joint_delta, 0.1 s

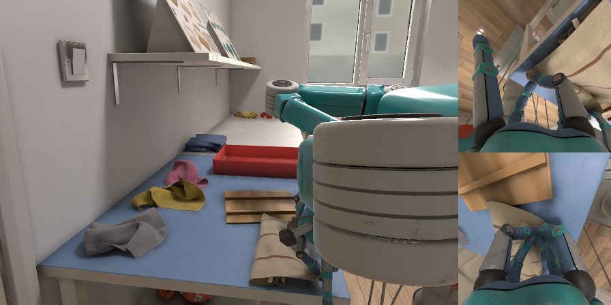R joints 96 31 -88 136 65 -90 -5, 318 -65 32, 37 -1 -93, -62 74 -26, 4, tips 0 -9 120, 9 0 119, 0 8 119, -5 0 118. L joints 88 56 -82 136 -93 73 96, 305 134 34, -4 -12 -99, 100 -5 -4, 0, tips 0 8 122, 84 0 118, 0 -4 120, -75 0 122. Torso joints 297. Base. Camera 405 646 371, 12 -96 -24, -99 -13 0

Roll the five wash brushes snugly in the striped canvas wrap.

R499501502501504502500496t500514491i478500485m500478484r518500487 L499501501503500499502500t500493496i500500500m500508495r500500500 B500500500
